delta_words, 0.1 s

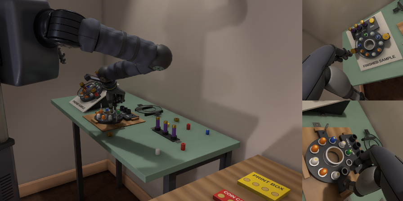R -180 443 1325, 0 100 0, 28 0 96, 12, tips 15 28 124, 15 66 125, 7 44 70, -9 39 64, -21 39 58. L -519 253 1528, 0 100 0, -66 1 -75, 96, tips 15 12 123, 21 -106 124, 4 -106 125, -13 -107 122, -28 -104 102. Base. Camera 526, 0 29 96, 100 -1 0

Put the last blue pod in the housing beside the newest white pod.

R right 45 up 16 near 11 tipaway 0 open 1t500500500i500500500m500500501r500500502l500500501 L right 1 near 1 tipaway 0 B500500500
